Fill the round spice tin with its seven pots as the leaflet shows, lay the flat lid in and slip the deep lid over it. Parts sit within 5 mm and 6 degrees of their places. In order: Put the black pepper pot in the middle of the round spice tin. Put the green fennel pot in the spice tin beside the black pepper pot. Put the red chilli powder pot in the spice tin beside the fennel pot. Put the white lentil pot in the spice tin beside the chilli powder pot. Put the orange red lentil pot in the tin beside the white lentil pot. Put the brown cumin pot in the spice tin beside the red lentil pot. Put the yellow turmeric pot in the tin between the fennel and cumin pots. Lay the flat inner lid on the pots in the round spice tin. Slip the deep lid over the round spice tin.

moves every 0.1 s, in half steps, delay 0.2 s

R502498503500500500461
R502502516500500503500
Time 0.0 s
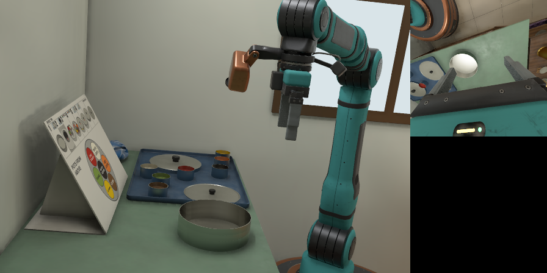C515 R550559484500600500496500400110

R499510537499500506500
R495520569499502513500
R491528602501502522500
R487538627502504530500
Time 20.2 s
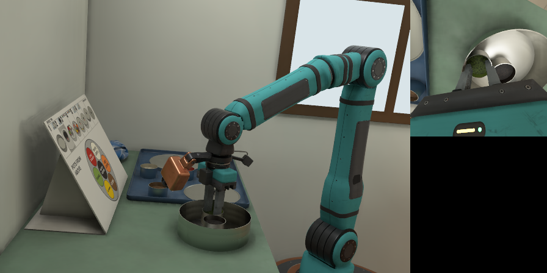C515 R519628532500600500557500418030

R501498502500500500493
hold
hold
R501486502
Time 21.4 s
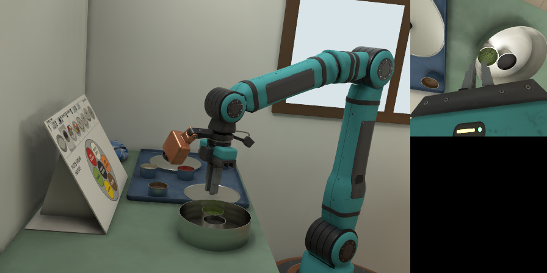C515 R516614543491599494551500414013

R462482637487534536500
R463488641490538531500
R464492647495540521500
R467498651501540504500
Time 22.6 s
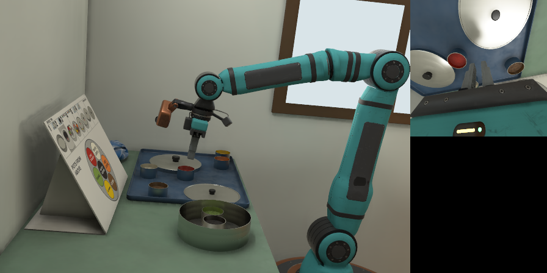C515 R500613605490600498500498400013

R493546556
R496538532503504493500
hold
hold
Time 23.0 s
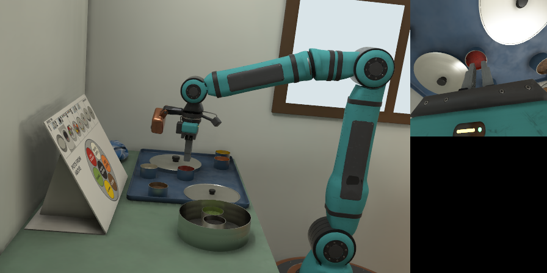C515 R499620616499600499493499400013

hold
hold
hold
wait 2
R503498498
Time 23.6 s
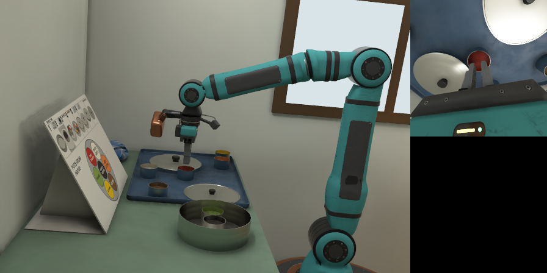C515 R499622617500600500493500400013

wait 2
R502512499
R502526499
R502534499
R502532499
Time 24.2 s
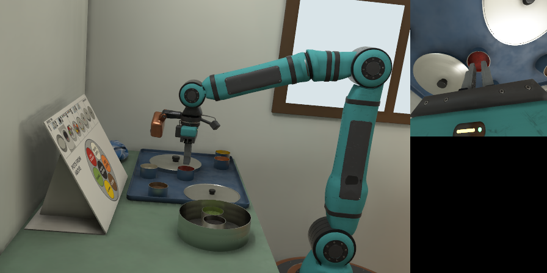C515 R499623617500600500493500400013

R502524499
R502516499
hold
R502504499498500501521
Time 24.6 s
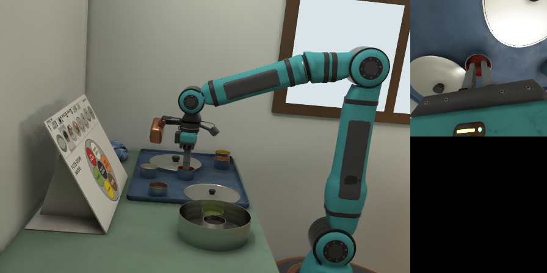C515 R499628617500600500493500400013

hold
hold
hold
R503496500
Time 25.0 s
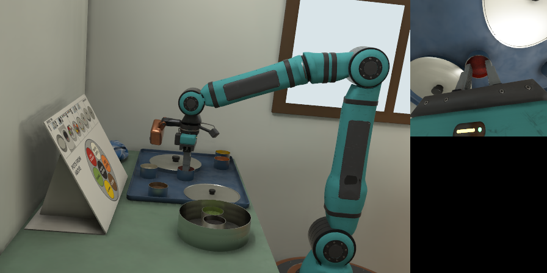C515 R499628617500600499493499400031

R503482500
R502462499
R502430496500498500500
R506406488500496500500
R516400460500490500500
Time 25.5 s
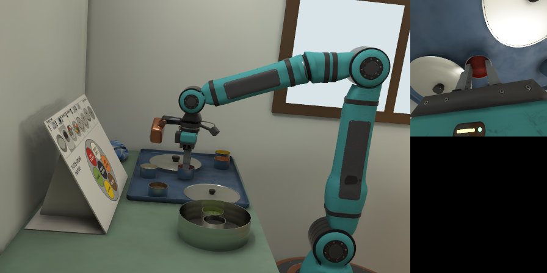C515 R499625617500600499493499400031

R527408427500484500500
R538428395500476500500
R546448375500472500500
R549466365500466500500
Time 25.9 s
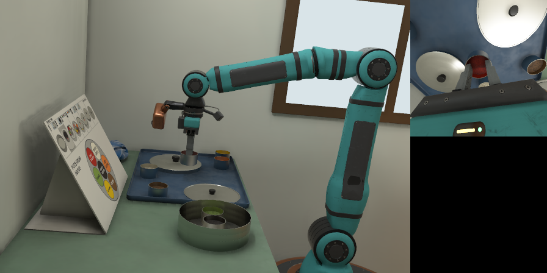C515 R502611608500600500500500400031

R550478359500464500500
R552486358500462500500
R551492357499460498500
R553494357497458500500
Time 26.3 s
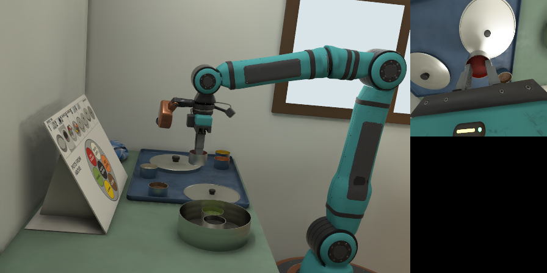C515 R509606588500600501518501402031

R553498357497458500500
R553500357497458500500
R553500357497460500500
R551502357499462498500
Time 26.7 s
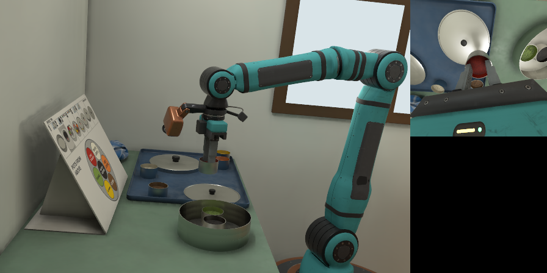C515 R517606567500600501538501408031

R551504357499464498500
R550508359499466498500
R549512365497470500500
R545516380497476500500
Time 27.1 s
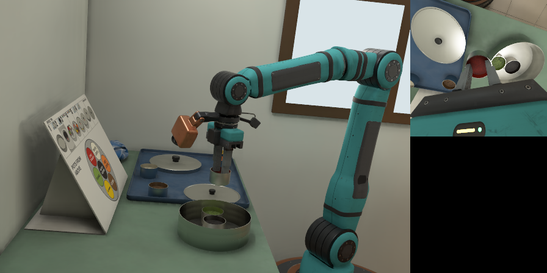C515 R525606546500600501556501417031

R539520396497482500500
R529526423
R521526446
R512520472
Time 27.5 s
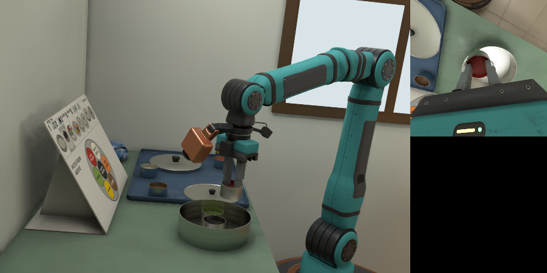C515 R531609529500600501565500424031

hold
hold
hold
hold
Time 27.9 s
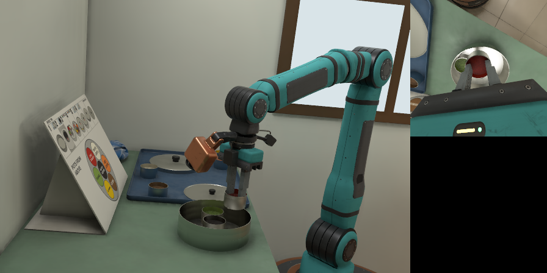C515 R532612525500600500565500424031

R501512502
R501524502
R502536503
R502540503
R505540504
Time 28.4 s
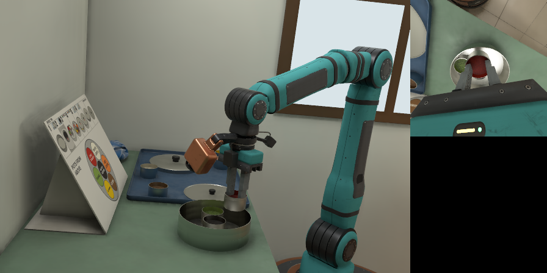C515 R532614525500600500565500424031

R504540502
R504540502
R501540502
R501536502
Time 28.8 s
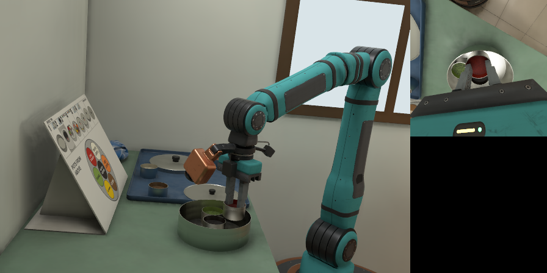C515 R533621526500600500565500424031

R502532503
R501522502
R501516502
hold
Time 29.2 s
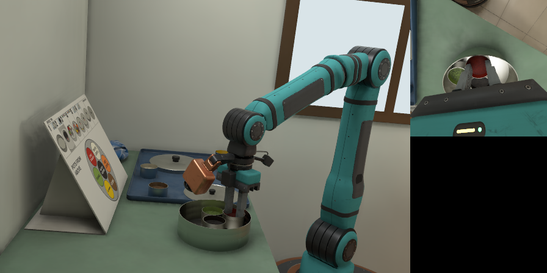C515 R532627526500600500565500424031

hold
R503500500
hold
hold
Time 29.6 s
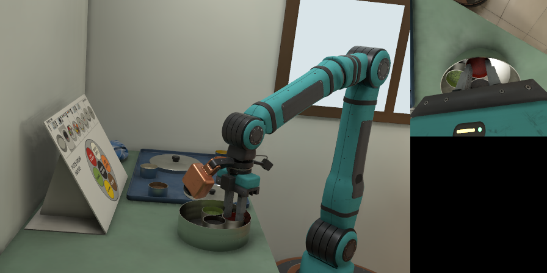C515 R532628525500600500565500424031

R501500502500498500490
R501500502500498500490
R501500502500500500490
R501498502500500500492
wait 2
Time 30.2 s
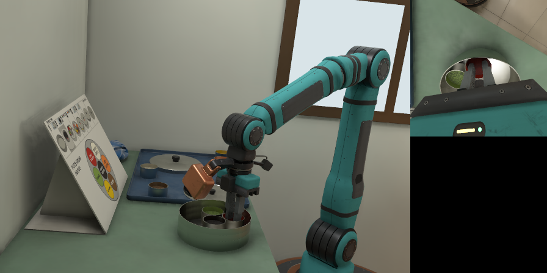C515 R532629525500600500566500425013

R504486502
R504466502
R495440511498504504500
R483416524496508508500
R461410549490516514500
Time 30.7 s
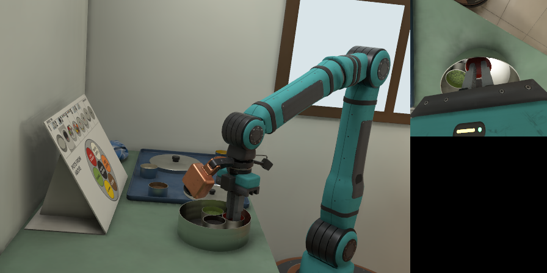C515 R533627526501600500566500425013

R442422578485522520500
R424442597481528525500
R415460609482532530500
R412474611483536532500
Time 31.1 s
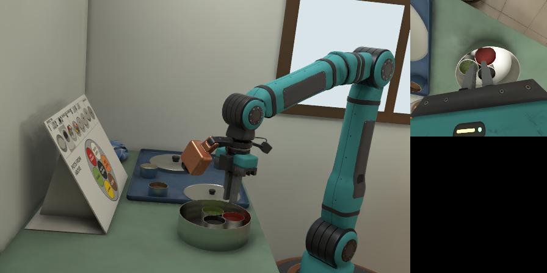C515 R527615533494600495559500420013

R413482613484538533500
R414488614487540531500
R412492618491542529500
R411494624495546523500
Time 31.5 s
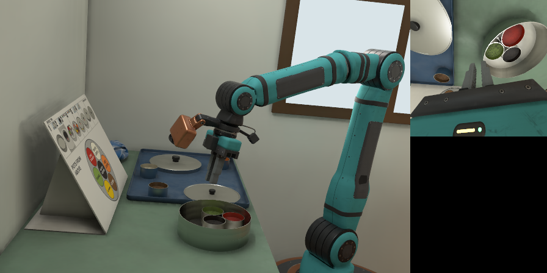C515 R513611549477597488544499410013

R409498628499548516500
R411500631502550506500
R416500630503548493500
R419502625503548483500
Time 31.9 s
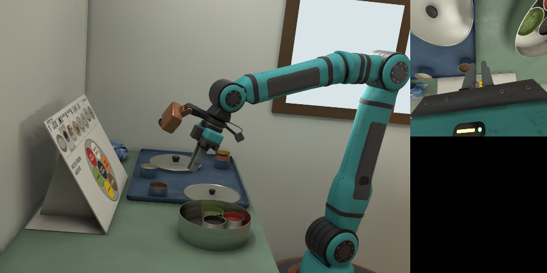C515 R499610567464593491522499402013

R424502622503544476500
R426506618501542470500
R430510616499540467500
R430516616496536463500
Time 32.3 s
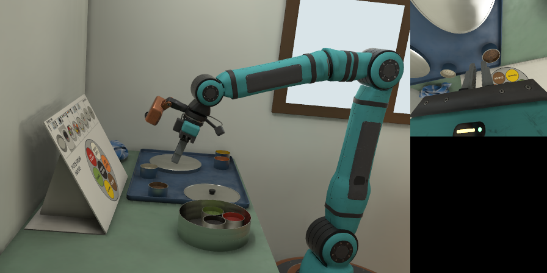C515 R487610585471596500498499400013

R430524616496534463500
R434532608494530467500
R442542595495524472500
R456546573496518481500
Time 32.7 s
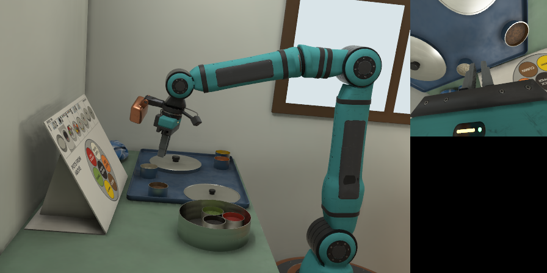C515 R476613602489599501479499402013

R473546548
R487536526
R495522513
hold
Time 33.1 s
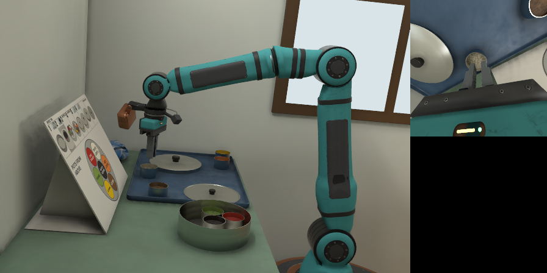C515 R469619613499600500470500405013

R500502500500500500500
hold
R502498499
hold
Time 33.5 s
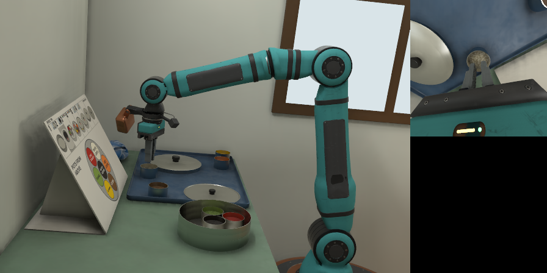C515 R468622614500600500469500405013

R503506500
R503518500
R502530499
R502532499
R502528499
R503520500
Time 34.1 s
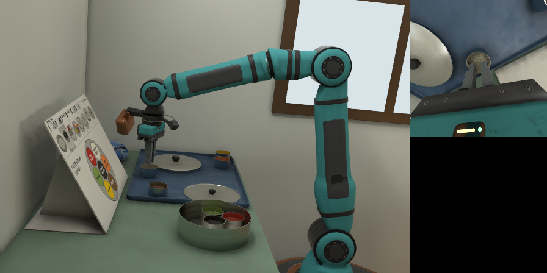C515 R468625614500600500469500405013

R503512500
R500506500
R500502500500500500521
hold
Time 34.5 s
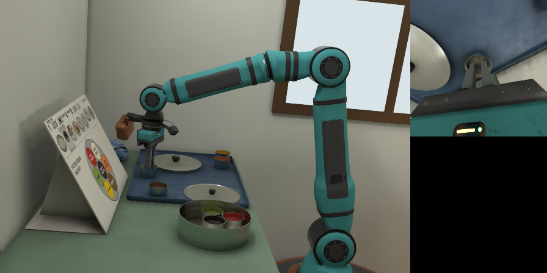C515 R468628614500600500469500405013

hold
hold
R503488500
R503470500
R505440497
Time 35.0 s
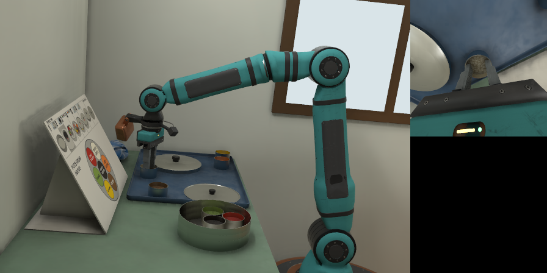C515 R468628614500600500469500405031

R508408490500496500500
R521394468500490500500
R542398434500482500500
R563420402500474500500
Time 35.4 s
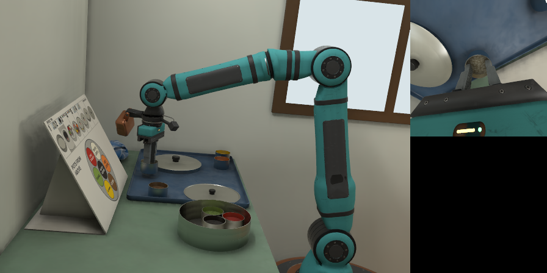C515 R468620613500600500470500405031

R576444378500468500500
R583464368500462500500
R585476364500458500500
R587486363500454500500
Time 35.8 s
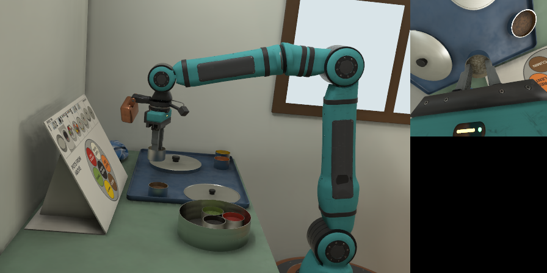C515 R477608599500600500483500402031

R587492360499452498500
R587496360497450500500
R587498360497448500500
R589498362497448500500
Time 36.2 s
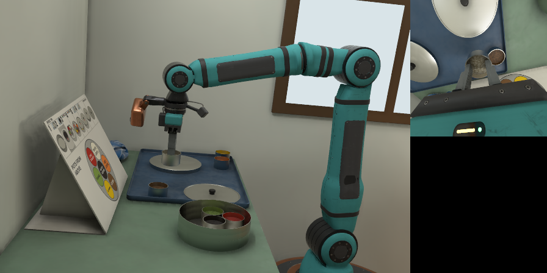C515 R490606579500600501506501400031

R589498362499448498500
R587498360499448498500
R587500360499450498500
R589500359497452500500
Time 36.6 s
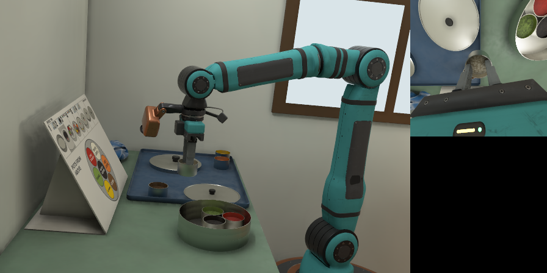C515 R503606558500600501533501405031

R589502362497454500500
R589504362497458500500
R587508363497462500500
R581512372499466498500
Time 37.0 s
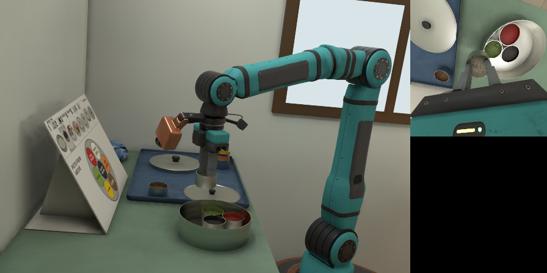C515 R516606537500600501555501417031

R573518385499472498500
R559524407499480498500
R543528433
R527524459
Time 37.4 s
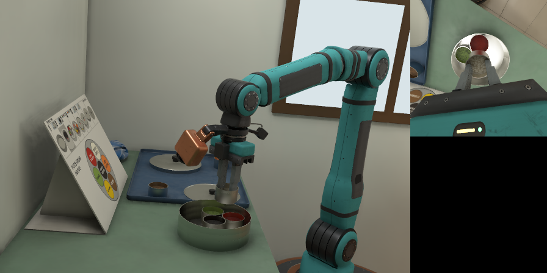C515 R528608518500600501569501428031

R515516480
hold
R503502498
hold
